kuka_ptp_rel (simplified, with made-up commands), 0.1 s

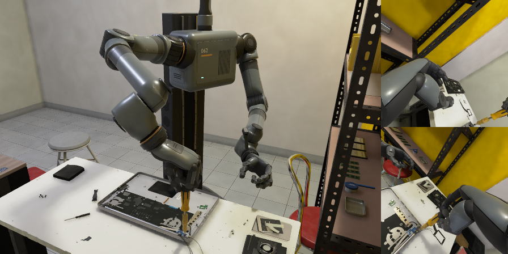R joints 73 88 -87 68 145 -56 -66, 590 -509 178, 3 4 -100, 73 68 5, 6, tips 17 31 122, 25 62 124, 6 45 63, -14 43 56. L joints 23 4 -48 81 132 21 -19, 561 -226 81, 32 -95 -4, -94 -32 9, 40, tips 16 -18 123, 26 -75 124, 6 -75 124, -13 -40 67. Torso joints 607. Camera 1070 -866 582, -73 57 -38, 61 79 1

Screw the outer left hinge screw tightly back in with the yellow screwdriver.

R: PTP_REL {A1 -0.08, A2 -0.12, A3 0.02, A4 -0.07, A5 0.01, A6 0.08, A7 -0.03}
R: GRIP(0.0)
L: GRIP(40.3)
